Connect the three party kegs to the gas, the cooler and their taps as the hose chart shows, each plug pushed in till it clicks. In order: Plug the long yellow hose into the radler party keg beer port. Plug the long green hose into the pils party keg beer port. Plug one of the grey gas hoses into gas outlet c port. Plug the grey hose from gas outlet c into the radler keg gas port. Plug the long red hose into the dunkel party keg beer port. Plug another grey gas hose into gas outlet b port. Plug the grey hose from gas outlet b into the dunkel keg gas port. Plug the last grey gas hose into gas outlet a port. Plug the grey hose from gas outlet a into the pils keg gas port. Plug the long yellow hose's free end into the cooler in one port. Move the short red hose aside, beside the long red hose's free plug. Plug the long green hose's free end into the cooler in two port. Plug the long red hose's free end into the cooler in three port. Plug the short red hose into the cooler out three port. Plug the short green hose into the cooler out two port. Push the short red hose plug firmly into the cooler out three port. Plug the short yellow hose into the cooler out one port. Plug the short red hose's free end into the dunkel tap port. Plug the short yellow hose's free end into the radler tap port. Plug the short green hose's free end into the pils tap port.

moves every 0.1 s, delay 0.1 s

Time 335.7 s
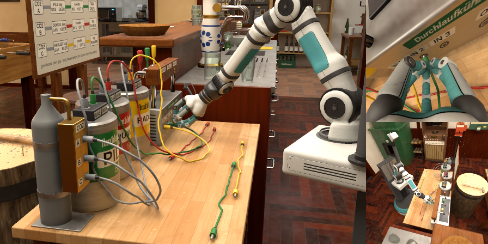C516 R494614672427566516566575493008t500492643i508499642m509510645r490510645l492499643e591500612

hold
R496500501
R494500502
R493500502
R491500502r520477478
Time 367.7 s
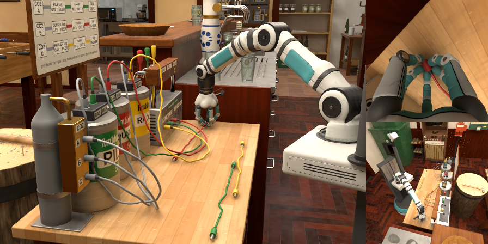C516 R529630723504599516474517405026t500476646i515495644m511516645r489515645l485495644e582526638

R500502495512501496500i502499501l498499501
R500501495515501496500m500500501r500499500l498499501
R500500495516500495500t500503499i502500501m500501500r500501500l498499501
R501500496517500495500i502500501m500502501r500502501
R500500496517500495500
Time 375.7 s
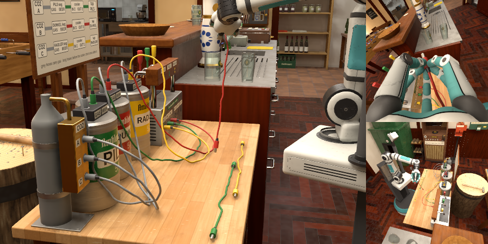C516 R539521659502530595525592471011t500485643i512497642m509510642r492510643l487496643e636486576

R505531541495489496500
R510528548495488497500
R512527548495487498500
R512529547495486499500
R509531547495485500500
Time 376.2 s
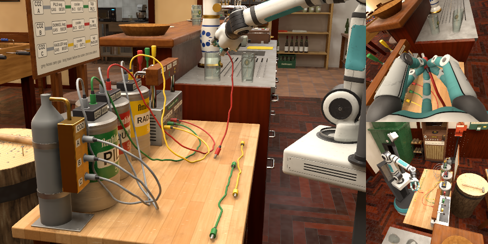C516 R541538678483539590539587469011t500485643i512497642m509510642r492510643l487496643e636486573

R507533546494483500500
R505535544493482500500
R503535541493482500500i488508491
R501537538493482501500
R500540537494482502500
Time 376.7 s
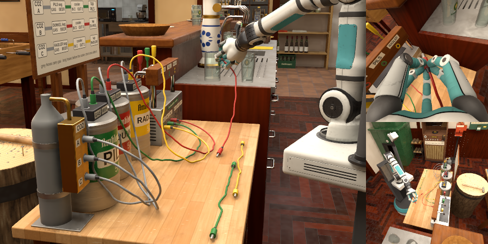C516 R542557702458549576548583473011t500485643i512497642m509510642r492510643l487496643e625485579

R498542536494482502500i488507491
R494544534495482502500t500502499
R491547529495483502500
R486547525495484502500
R481547522495484501500
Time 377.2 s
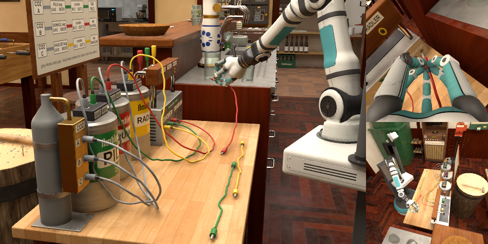C516 R539580719435555552554582481011t500485643i513497642m509510642r492510643l488496643e614491607

R478547519495485501500l511506492
R477546517495486501500
R477542514496488501500
R478538512497489501500
R480530509498491501500r510490491
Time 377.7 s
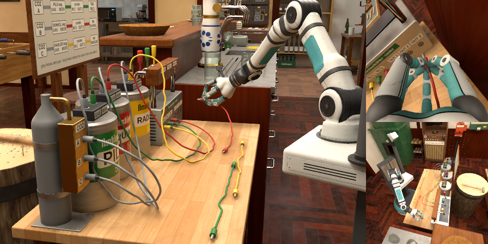C516 R526605728423557528557582488011t500485643i513497642m509510642r492510643l487496643e605509634

R483523506498494501500
R484512504499497501500
R484504503
R487499502i487506491
R491498502
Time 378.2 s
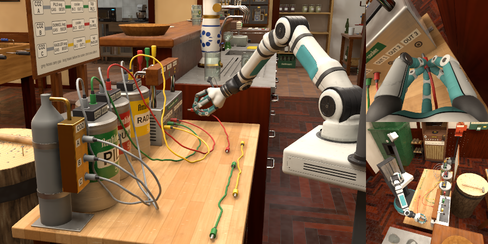C516 R516616732420557518557582491011t500485643i513497642m509510642r492510643l488496643e599521644

R495498501
R498499500
R499499499r509491492
hold
hold
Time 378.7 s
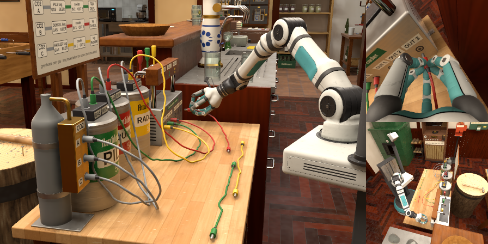C516 R513616733420557518557582491011t500485643i512497642m509510642r492510643l487496643e597523644

hold
R496498500500499500500
R491497500
R491498500
R494498501
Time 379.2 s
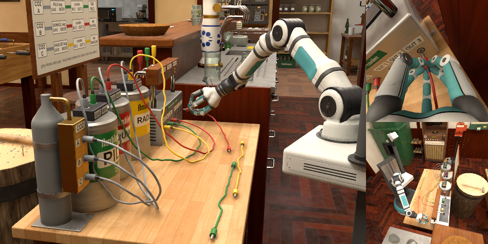C516 R511616733420557517557582492011t500485643i512497642m509510642r492510643l487496643e596523644

R497499500
R498499500
R498499500
R497499500
hold
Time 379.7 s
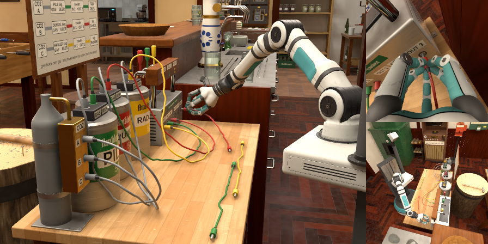C516 R509616733420557517557582492011t500485643i512497642m509510642r492510643l487496643e595524645

hold
hold
hold
R496499500501500501500t500505498i484508488m491488491r511488489l514507490
R492499501t500509495i479509483m488483486r515483484l520508485
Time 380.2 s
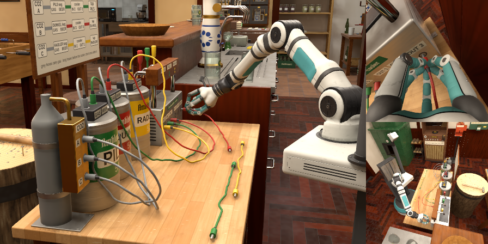C516 R508616733420557517557582492011t500485643i512497642m509510642r492510643l487496643e595525645

R489499502501499502500i478509482m487483484r515482483l520508484
R487500502501500503500l520508484
R488499501t500514491i478506484m486482485r514481484l522506484
R487499501500500501500
R487498502500499498500
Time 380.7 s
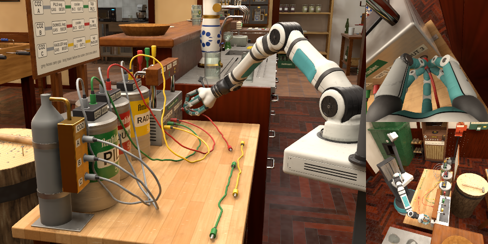C516 R506616734418555518554584493010t500487642i512498642m509510642r492511642l488498642e594527646

R490497501499500496500
R490497501499500496500
R490497501500500497500
R494498500
R498499500501500502500
